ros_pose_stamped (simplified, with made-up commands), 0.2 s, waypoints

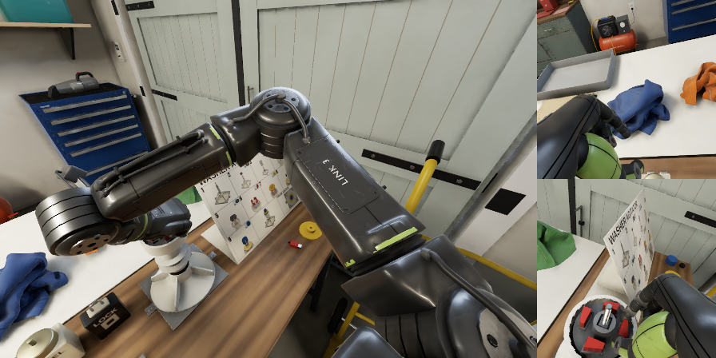R 476 -59 1039, 36 8 -93, 22 -97 0, 9, tips 15 29 124, 15 60 125, 7 45 62, -10 42 56, -22 41 51. L 503 248 1063, 20 -28 -94, -82 -57 -1, 18, tips 15 -23 124, 15 -70 126, 6 -43 74, -10 -41 66, -22 -39 60. Base. Head -37 35. Camera 93 -51 1401, 65 -49 -58, -60 -80 0
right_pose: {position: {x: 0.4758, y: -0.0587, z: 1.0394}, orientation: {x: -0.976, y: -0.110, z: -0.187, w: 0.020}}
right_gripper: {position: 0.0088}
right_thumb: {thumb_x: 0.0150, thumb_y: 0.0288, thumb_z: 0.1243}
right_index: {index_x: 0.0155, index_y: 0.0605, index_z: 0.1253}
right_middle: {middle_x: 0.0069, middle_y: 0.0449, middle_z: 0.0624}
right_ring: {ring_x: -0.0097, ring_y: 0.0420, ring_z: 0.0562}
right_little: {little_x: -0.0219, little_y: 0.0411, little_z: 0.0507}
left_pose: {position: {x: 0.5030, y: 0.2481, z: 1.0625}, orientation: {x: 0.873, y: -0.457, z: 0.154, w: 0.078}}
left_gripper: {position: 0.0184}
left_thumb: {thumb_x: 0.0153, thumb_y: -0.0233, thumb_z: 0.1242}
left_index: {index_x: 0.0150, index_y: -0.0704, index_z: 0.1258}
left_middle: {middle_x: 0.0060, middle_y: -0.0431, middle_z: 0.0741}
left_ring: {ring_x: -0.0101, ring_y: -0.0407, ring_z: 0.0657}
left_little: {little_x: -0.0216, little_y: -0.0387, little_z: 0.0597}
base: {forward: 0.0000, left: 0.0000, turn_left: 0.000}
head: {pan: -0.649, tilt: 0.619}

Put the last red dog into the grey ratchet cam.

right_pose: {position: {x: 0.4757, y: -0.0592, z: 1.0374}, orientation: {x: -0.976, y: -0.111, z: -0.186, w: 0.020}}
right_gripper: {position: 0.0000}
right_thumb: {thumb_x: 0.0162, thumb_y: 0.0430, thumb_z: 0.1204}
right_index: {index_x: 0.0178, index_y: 0.0467, index_z: 0.1212}
right_middle: {middle_x: 0.0068, middle_y: 0.0449, middle_z: 0.0623}
right_ring: {ring_x: -0.0098, ring_y: 0.0422, ring_z: 0.0561}
right_little: {little_x: -0.0215, little_y: 0.0411, little_z: 0.0506}
left_pose: {position: {x: 0.5026, y: 0.2478, z: 1.0622}, orientation: {x: 0.873, y: -0.457, z: 0.154, w: 0.077}}
left_gripper: {position: 0.0186}
left_thumb: {thumb_x: 0.0153, thumb_y: -0.0234, thumb_z: 0.1242}
left_index: {index_x: 0.0147, index_y: -0.0701, index_z: 0.1257}
left_middle: {middle_x: 0.0058, middle_y: -0.0435, middle_z: 0.0738}
left_ring: {ring_x: -0.0101, ring_y: -0.0408, ring_z: 0.0658}
left_little: {little_x: -0.0214, little_y: -0.0386, little_z: 0.0596}
